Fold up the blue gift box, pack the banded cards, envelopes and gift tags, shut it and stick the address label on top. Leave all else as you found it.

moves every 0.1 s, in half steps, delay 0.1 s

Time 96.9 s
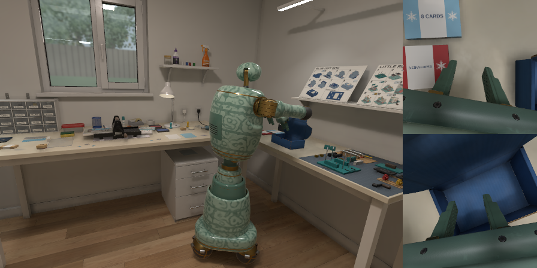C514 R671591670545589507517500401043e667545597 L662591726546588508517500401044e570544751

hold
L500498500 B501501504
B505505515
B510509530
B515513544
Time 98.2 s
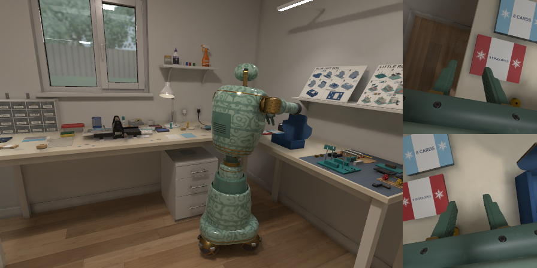C514 R657591718541589519543499410043e673545645 L633591769543588520543500410044e537544767

hold
hold
hold
hold
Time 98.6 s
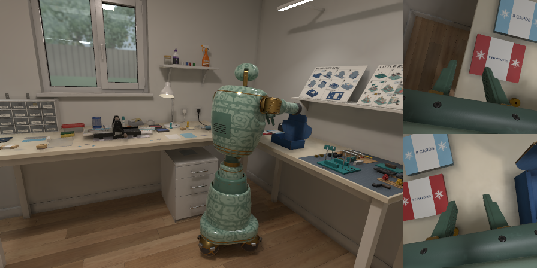C514 R657591717541589519543499410043e673545645 L633591768543588520543500410044e537544767

hold
R522508506 L522508506
R543520516 L545518516
R566530525 L566530525
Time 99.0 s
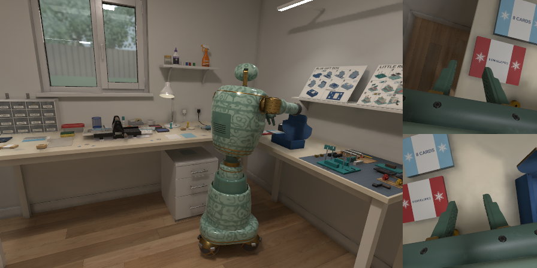C514 R660592718541589519543499410043e673545645 L636592769543588520543500410044e539545766

R578534528 L577534530
R584538528 L583536530
R583538530 L585536531
R583538532 L587536531
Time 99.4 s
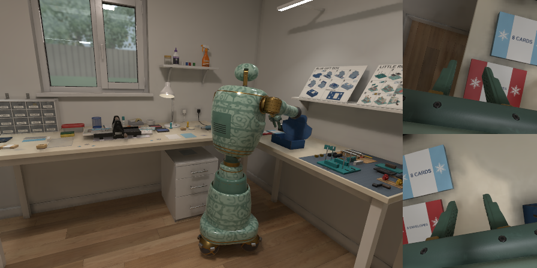C514 R676600725541589519543500410043e672552644 L653600776542589520543500410044e554549764

R581538530 L583536530
R572548527 L574548527
R558558524 L562558520
R531558515 L537558510
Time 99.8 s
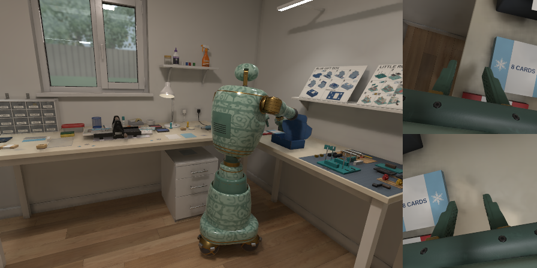C514 R693610731540589519543500410043e668555648 L669610782542589519543499410044e574554755

R509546509 L512546501
R495526508 L503526492
R491508511 L503508488
R493500513 L508500485
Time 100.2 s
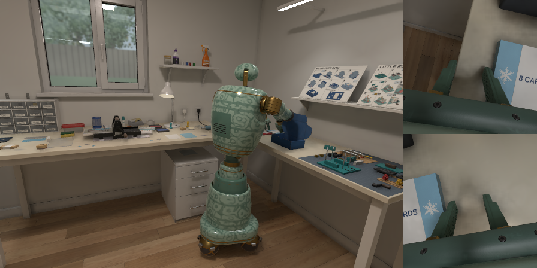C514 R695618734541589520543500410043e663558651 L673618782542588520543500410044e581558749

R493494513 L505496486
R495474508 L503476490
R494452503500500500503 L498452496
R482430500500500500503 L487430493500500500503e475464530
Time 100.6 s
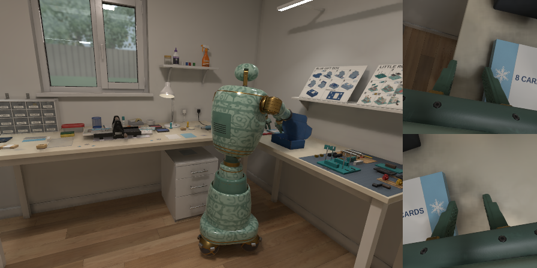C514 R694615735541589519543500410043e661557654 L674615780542588521543500410043e581557749

R462422498 L471420489498500500503
R444424498e521468488 L451424485
R432432497 L441432484
R438446498 L447448485
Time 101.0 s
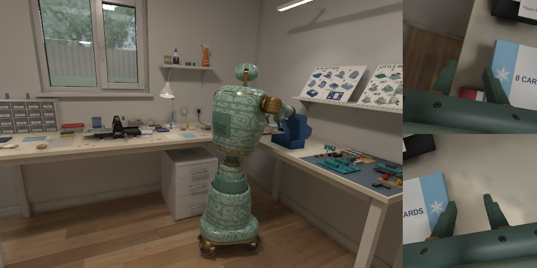C514 R686600734542589519543499410045e665552652 L666600779542588522544501410045e572550757

R454462499 L461462486
R474480499 L481480488
hold
hold
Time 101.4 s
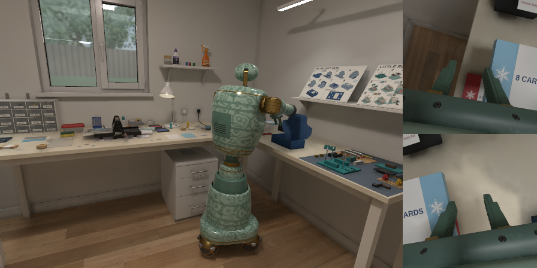C514 R679594733542589518543499410045e666549651 L658594778542588521544501410045e563547762

R494498503
R490496501 L499496488
R473496489502500502500 L487496473498504500500
R452496473502502502500 L468496455498506502500
R430496455502504504500 L452496437496506502500
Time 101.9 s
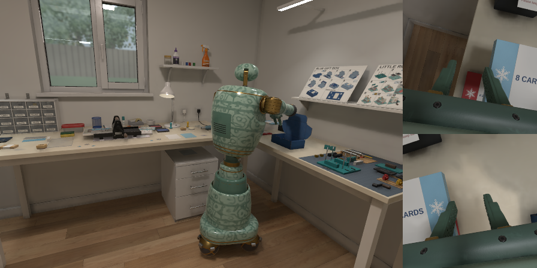C514 R678594732541589518542499409044e667549651 L657594777541588521544501410044e561547762

R417496442501504506500 L439496426494508503500
R412496435501504508500 L436496419494510503500
R418496432501504508500 L440498414494510503500
R439496422499504508500 L459498404493508505500
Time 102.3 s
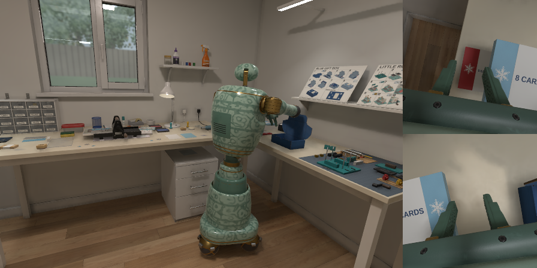C514 R663593719540590516539499408044e672549645 L644593765540590520540502409044e550546765

R466496412499502510500 L483498392491506505500
R493498407499500510500 L507498384491504507500
R507500404499500510500 L520500381491504507500
R513498405499500510500 L524500382491504507500
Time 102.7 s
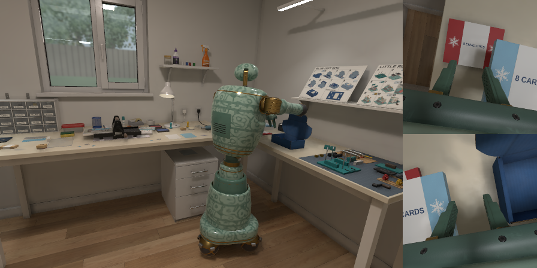C514 R656593700536592513537499407043e680545635 L639593747536592517538502408044e552545765

R515496407499500510500 L526498384491502505500
R521498408499500508500e532506403 L532498385491502505500
R529500408499498508500e524514396 L537500387492504503500
R537502411501498508500e515516391 L545502390492504503500
